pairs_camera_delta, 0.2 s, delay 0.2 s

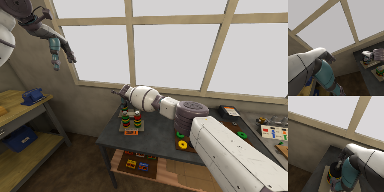R -180 83 937, -28 78 55, 21 -51 83, 40, tips 22 17 146, 22 99 147, 9 54 93. L -399 -168 529, 0 85 52, 7 52 -85, 119, tips 22 14 152, 30 -130 154, 6 -130 154. Base. Camera 661, 0 -86 -52

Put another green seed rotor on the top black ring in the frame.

R: position x=+0 y=-16 z=-10 thumb thumb_x=+0 thumb_y=+0 thumb_z=+0 index index_x=+0 index_y=+1 index_z=+1 middle middle_x=+0 middle_y=+0 middle_z=+0 | base forward=+0 left=+0 turn_left=+0.0
